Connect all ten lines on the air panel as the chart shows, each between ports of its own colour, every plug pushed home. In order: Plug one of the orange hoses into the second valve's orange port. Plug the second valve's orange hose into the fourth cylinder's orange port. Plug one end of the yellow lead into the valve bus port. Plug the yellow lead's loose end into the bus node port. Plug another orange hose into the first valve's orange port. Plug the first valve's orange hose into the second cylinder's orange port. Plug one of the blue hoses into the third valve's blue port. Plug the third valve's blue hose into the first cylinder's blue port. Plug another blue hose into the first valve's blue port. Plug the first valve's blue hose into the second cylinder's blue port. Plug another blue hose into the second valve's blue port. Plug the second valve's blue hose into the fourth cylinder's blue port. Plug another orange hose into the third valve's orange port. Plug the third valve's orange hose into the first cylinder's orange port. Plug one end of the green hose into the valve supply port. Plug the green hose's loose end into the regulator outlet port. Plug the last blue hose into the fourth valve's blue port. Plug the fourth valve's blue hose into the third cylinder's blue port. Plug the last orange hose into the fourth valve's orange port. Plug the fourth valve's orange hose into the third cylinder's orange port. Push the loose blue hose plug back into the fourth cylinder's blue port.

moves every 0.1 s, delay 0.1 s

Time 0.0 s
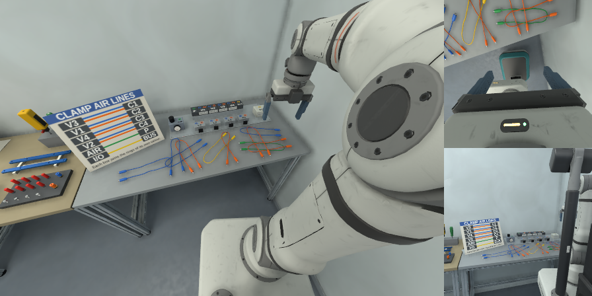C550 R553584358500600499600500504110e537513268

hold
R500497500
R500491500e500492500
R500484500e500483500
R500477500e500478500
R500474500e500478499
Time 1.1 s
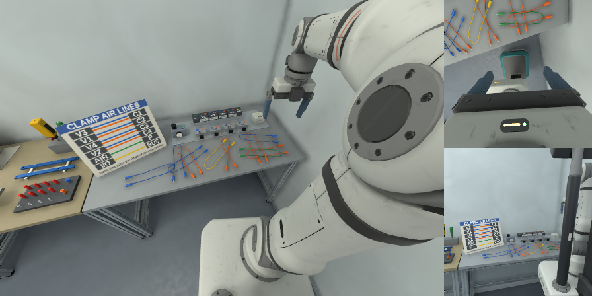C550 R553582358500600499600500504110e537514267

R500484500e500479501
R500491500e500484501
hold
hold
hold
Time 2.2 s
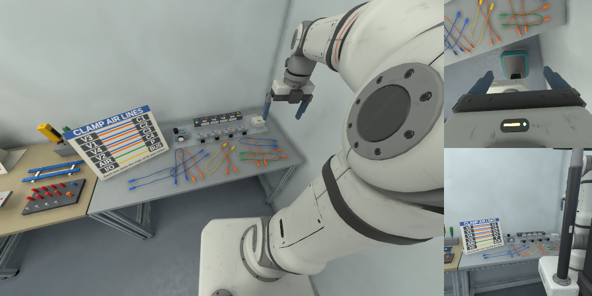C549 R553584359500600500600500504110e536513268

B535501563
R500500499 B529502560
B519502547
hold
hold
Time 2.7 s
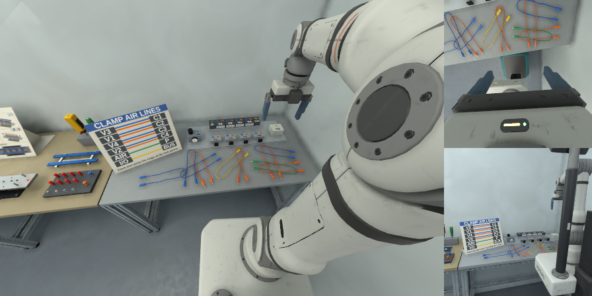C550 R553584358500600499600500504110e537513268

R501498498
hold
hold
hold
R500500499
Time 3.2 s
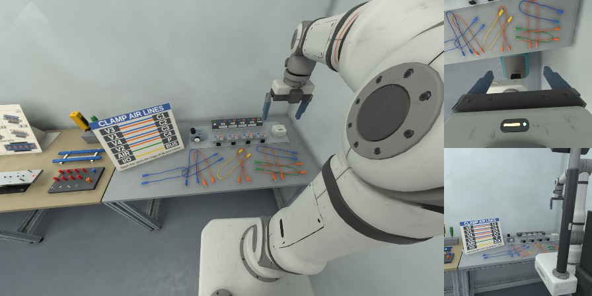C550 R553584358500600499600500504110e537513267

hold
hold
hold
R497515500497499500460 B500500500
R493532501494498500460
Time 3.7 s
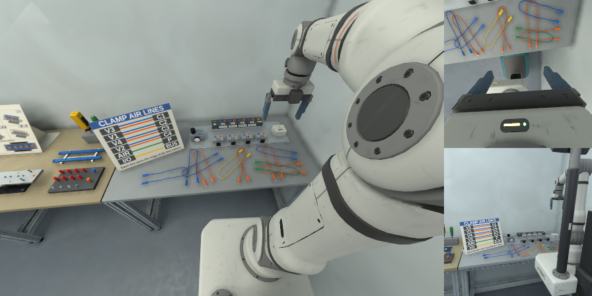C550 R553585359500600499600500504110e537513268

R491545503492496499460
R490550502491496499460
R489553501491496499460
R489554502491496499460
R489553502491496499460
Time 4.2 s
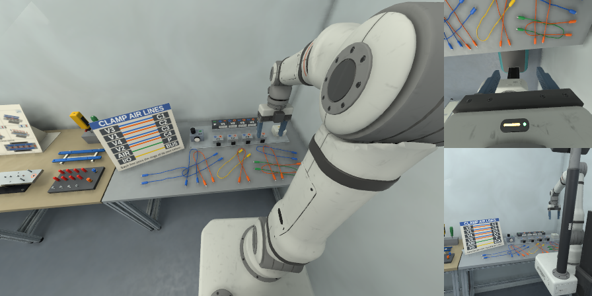C550 R548610359502599483599500511075e538514281

R489553502491496499460
R489553502491496499467
R488553502490496499500
R489553501491496499500
R489553501491496498500
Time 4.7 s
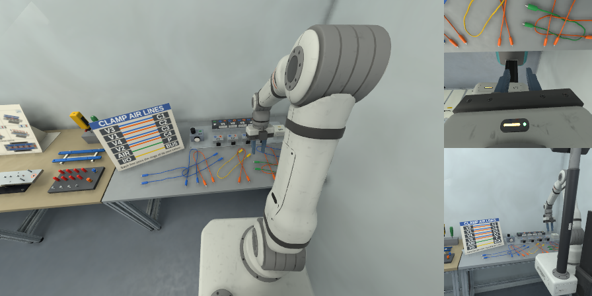C550 R542638360506594466598500518030e538521306

R489553501491496498500
R489552502491496498500
R490551502492496498500
R491548501492496498500
R494542501493496498500
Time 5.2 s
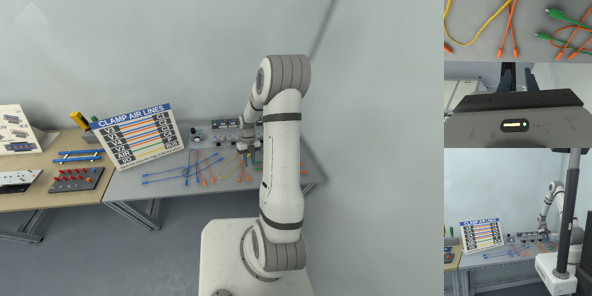C550 R536666360513587452597500526029e533537332

R497534501495497499500
R499520500
R500506499499500500500
hold
R500499500
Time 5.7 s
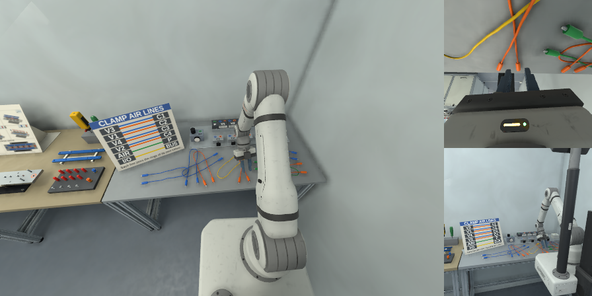C550 R535678360516583446596500529029e530549344

R500500499500500499500
R502502493494500498500
R504505486487500496500
R506509484485501496500
R505511485486501496500
R503511490489500497500
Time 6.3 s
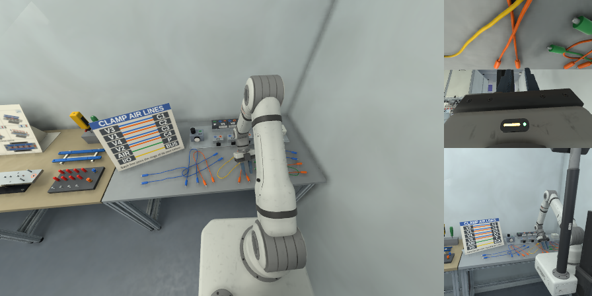C550 R536680356519573435596500528029e529555348

R501512495492500498500
R500511499496500499500
R500509499
R500505500
hold
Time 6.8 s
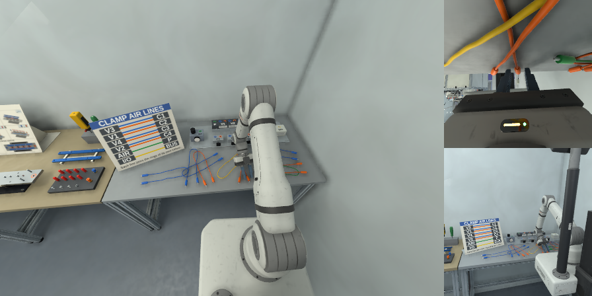C550 R537686353521564426596500528029e529565354

hold
R500500500500500500471
hold
hold
hold
hold
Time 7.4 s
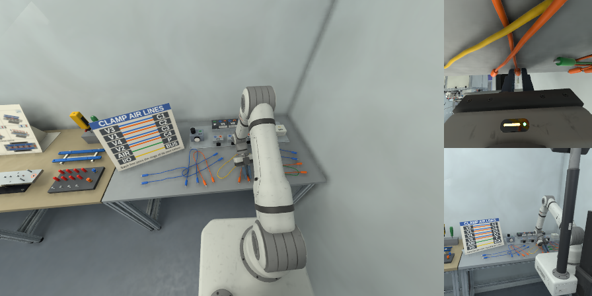C550 R537687353521564426596500528013e529565355

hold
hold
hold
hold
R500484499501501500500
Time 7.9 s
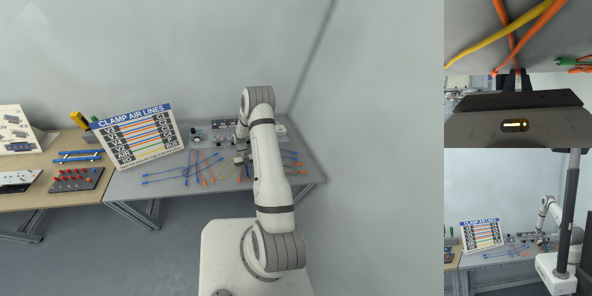C550 R537687353521564426596500528011e529565355

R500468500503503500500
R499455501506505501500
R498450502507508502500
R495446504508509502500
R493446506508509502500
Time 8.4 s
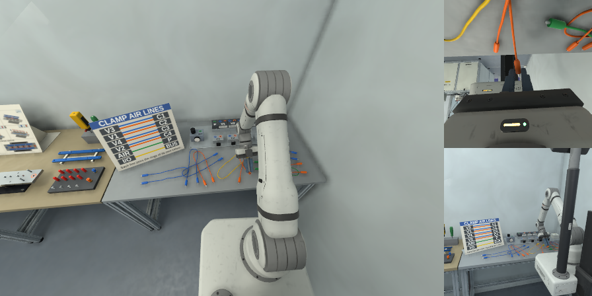C550 R537667354514571431598500519013e531550344

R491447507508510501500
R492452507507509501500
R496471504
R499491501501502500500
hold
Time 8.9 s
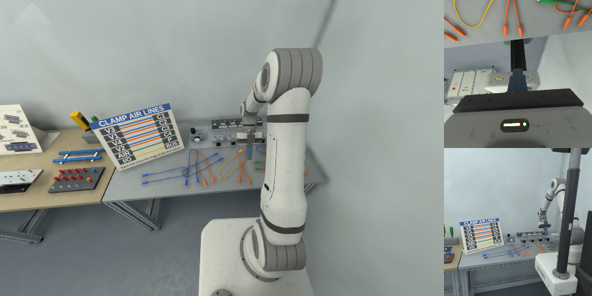C549 R533645357504579439600500506000e534533327

R500501500
hold
R501506500500499500529
R502518500501496500500
R503531500501493500500
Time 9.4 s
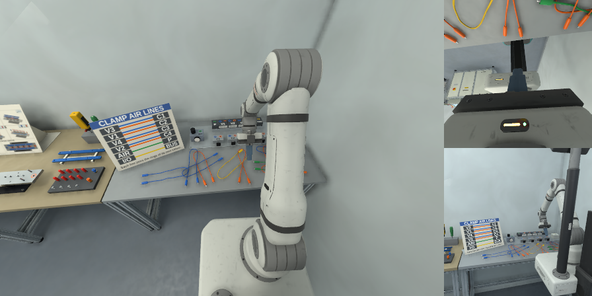C550 R533647357504579439600500507000e534533327

R504541500502491500500
R505545500503491500500
R505545500503492501500
R504541500503494501500
R502535500503496501500
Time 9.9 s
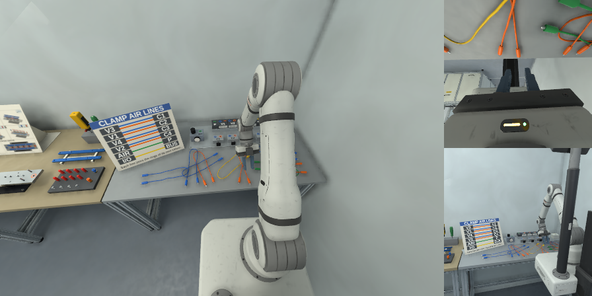C550 R535667357512581442598500520029e532542338

R500525499503498500500
R500512499502499500500
R500503500
hold
hold
R502503493493500498500
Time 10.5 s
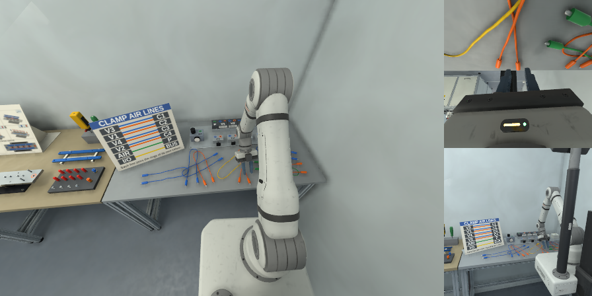C550 R536678357514583446597500524029e531548343

R504506486487501497500
R504510484484501496500
R503511486485501497500
R502512490489501497500
R501512495493500498500
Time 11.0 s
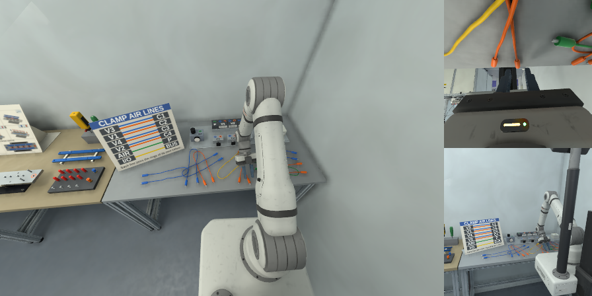C550 R537681351517571432597500523029e531557350

R500510498496500499500
R500509499
hold
R500502500
hold
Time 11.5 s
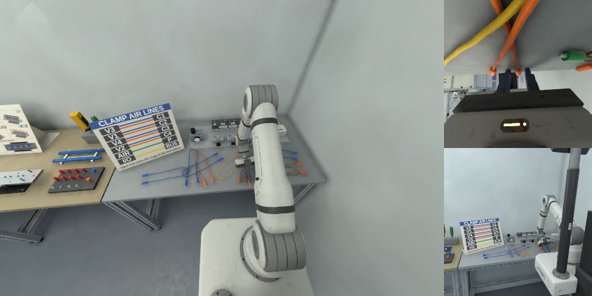C550 R538687349518564425597500523029e530564354

R500500500500500500471
hold
hold
hold
hold
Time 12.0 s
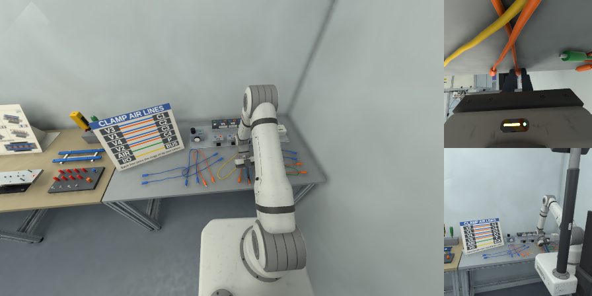C550 R538687349518564425597500523012e530564354

hold
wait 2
R500485500501501500500
R500468500503502501500
R499454501506505501500
R497449503507508501500
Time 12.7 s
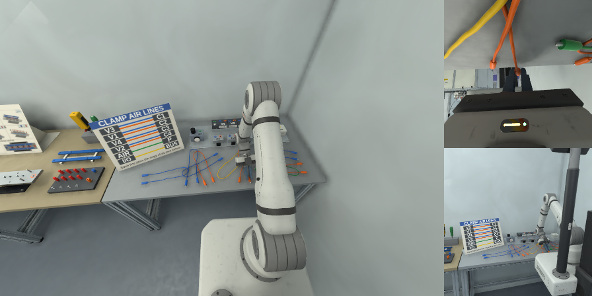C550 R538680349516565426598500521011e531558350

R495447506508509501500
R493447507508509502500
R492446508508509501500
R491447509508509500500
R490447510507509500500
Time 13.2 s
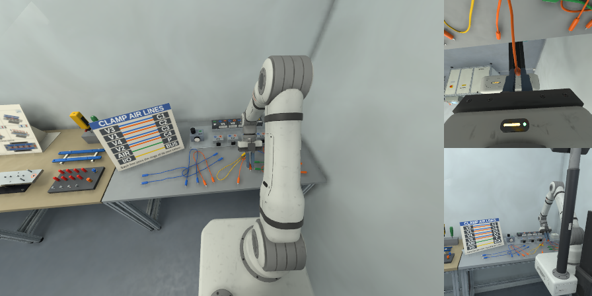C550 R535653353504576436600500506011e535536331

R489447510507509500500
R489447511507509500500
R489447510507510500500
R489447511507510500500
R489448510506509499500
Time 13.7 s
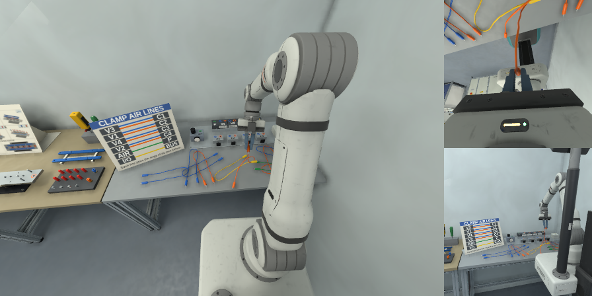C550 R529624359494585447599500489011e535524311

R489448510506509499500
R489447510506509499500
R489446509506509499500
R489447508505509499500
R490447507505510498500
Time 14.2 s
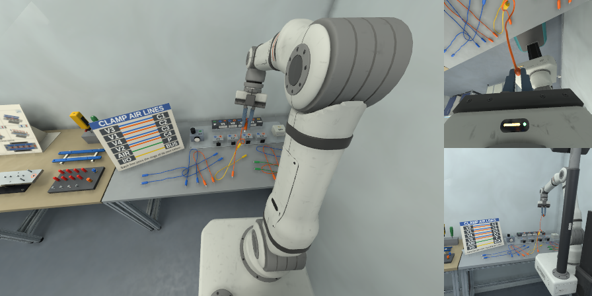C550 R523596364488590459596500472011e535518298

R491447505505510498500
R491446503504509499500
R491446501504509499500
R491447498504509498500
R488450494503509498500
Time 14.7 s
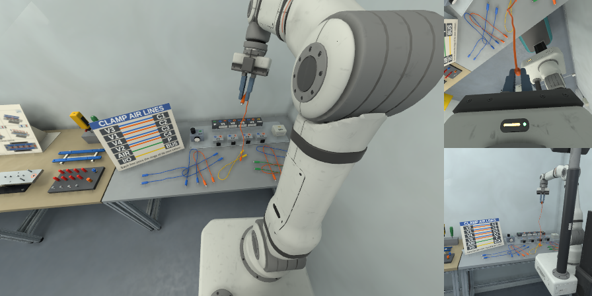C550 R519570367485594468591500458011e535516291

R480465489503509498500
R473485486503509498500
R475515487503510499500
R483540492502510499500
R492553498502510499500
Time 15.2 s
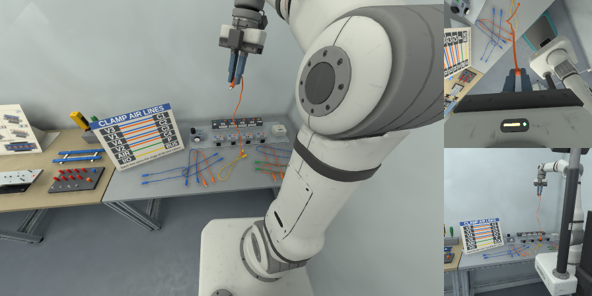C550 R509553362485596477582500443011e534515283

R496555504502509499500
R499552513502509498500
R502547524502509498500
R505541536502510499500
R508535542502510499500
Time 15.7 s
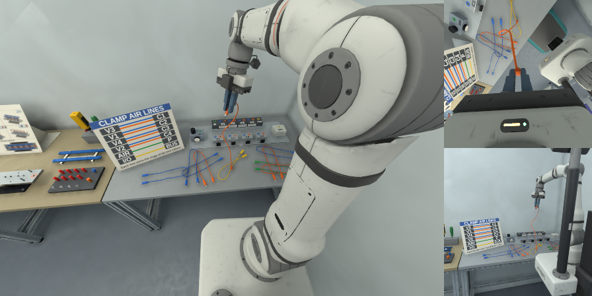C550 R506583366484597483570499428011e533515284

R510530546501510499500
R510526548501509499500
R510524550501509500500
R509522546501509500500
R506514529501506500500
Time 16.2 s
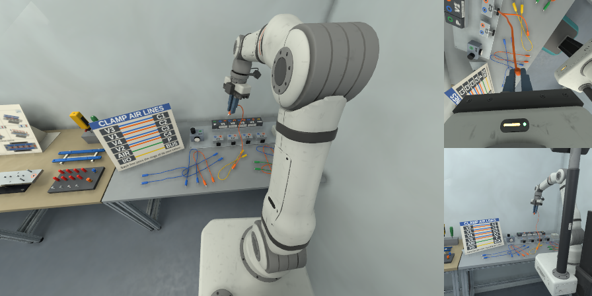C550 R510599389483598487556499417011e532521306

hold
R500498500
R500498499
hold
hold
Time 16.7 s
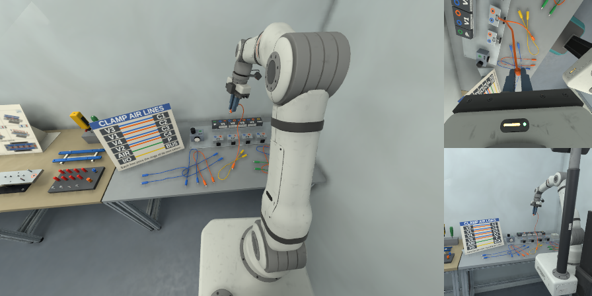C550 R512603397482598489552500414011e532524313

hold
hold
hold
hold
hold
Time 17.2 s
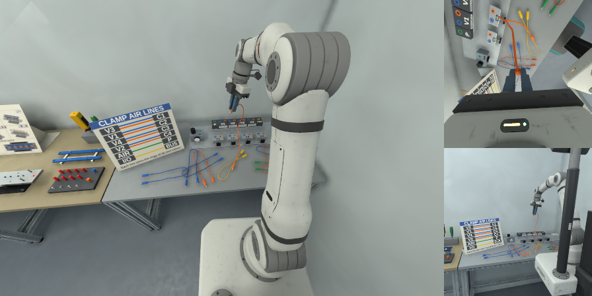C550 R512603397482598489552500414011e532524312

hold
hold
hold
hold
hold
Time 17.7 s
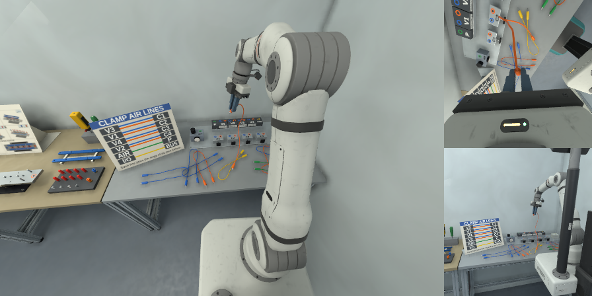C550 R512603397482598489552500414011e532524312

hold
R503510519504496494500
R506521538508491488500
R507528547509489486500
R508527547511490486500
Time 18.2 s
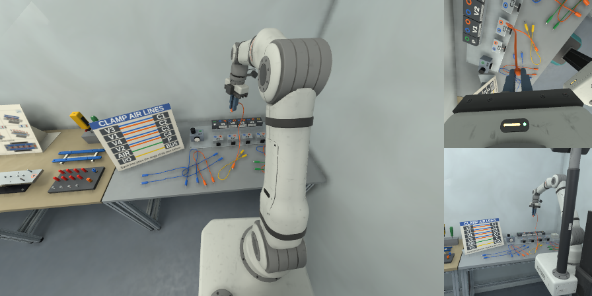C550 R513608407493600495559500419011e530527318

R508526545512490486500
R508526545512489487500
R507527546513489487500
R508527546514490488500
R508528544514490488500
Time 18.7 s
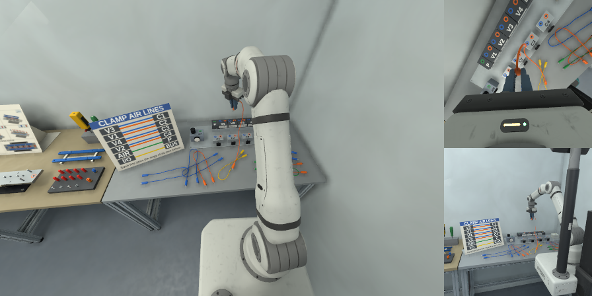C550 R517623431516597516573500432011e525538332

R508529544514489489500
R507530544514489489500
R507531542515489490500
R506534538515490491500
R506535532514490492500
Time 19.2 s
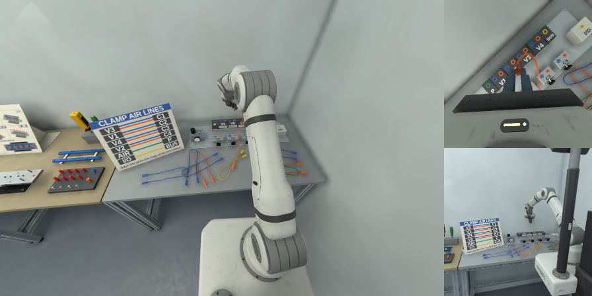C550 R521637451527587540584500445011e522549343

R503534524511492494500
R501532515508495496500
R500527509
R500521506
R501512503501499500500
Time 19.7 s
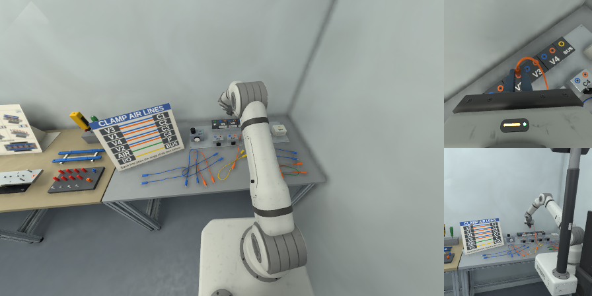C550 R522655463529577557589500455011e520560351

hold
R500499500
hold
R500500500
R500502499
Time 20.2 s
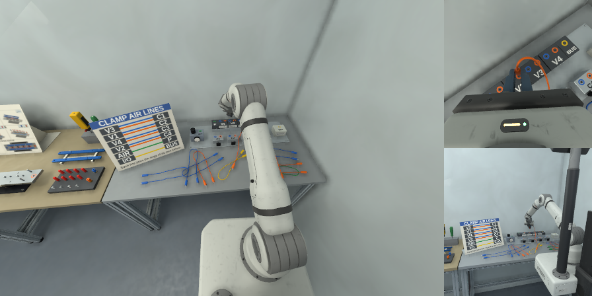C550 R522657463529576558590500456011e520562352

R500511500501500499500
R500521501502500499500
R500522502502500499500
R500515501
R500507500
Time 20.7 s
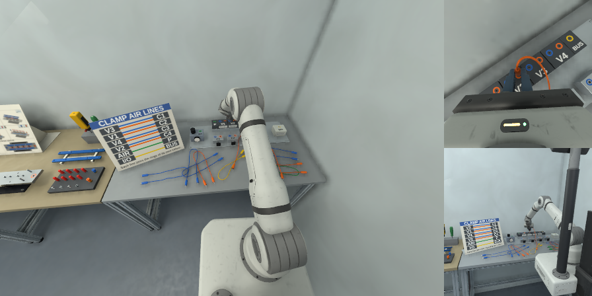C550 R522665464530574560590500456011e520566354

R500505499
R500505500
R500506500
R500507500
R500510500
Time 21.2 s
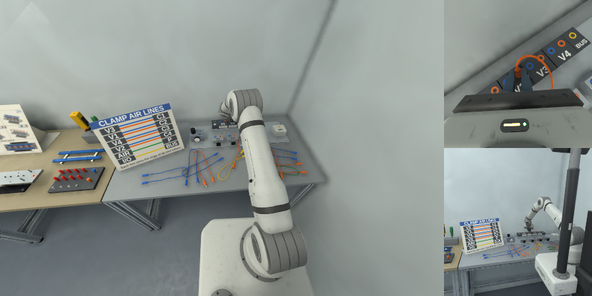C550 R522668464530574560590500456011e519568355

R500513500
R500517500
R500518500
hold
R500506499
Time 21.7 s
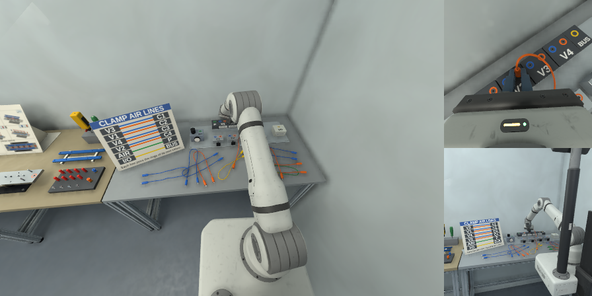C549 R522670465530573561590500456011e519570357

R500498499
R500496499
hold
hold
hold
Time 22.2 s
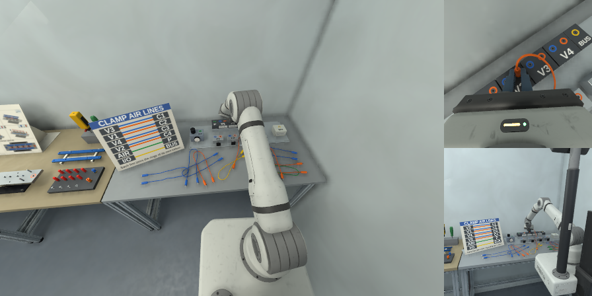C550 R522670464530575559590500456011e519569355

R500497499
R500498499501500500510
hold
hold
hold
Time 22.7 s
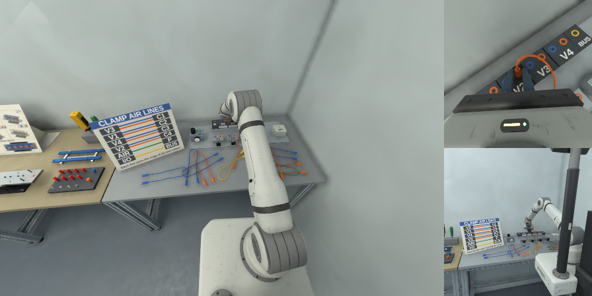C550 R522669464529574560590500456021e520569356

R499500498
R495489491
R491475482499500500508
R489468475494500503500
R490471471488499505500
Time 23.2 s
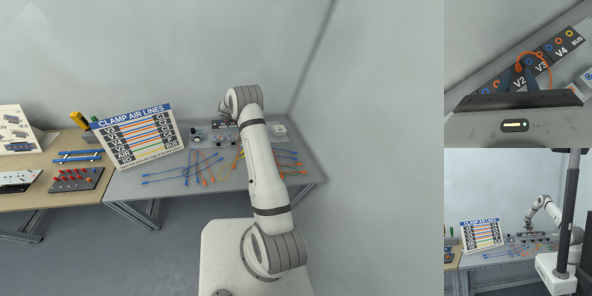C550 R520663459529575559590500456029e519564352

R492478468485498507500
R493484463483498508500
R496492458482498509500
R498498457482497509500
R500504457482497508500
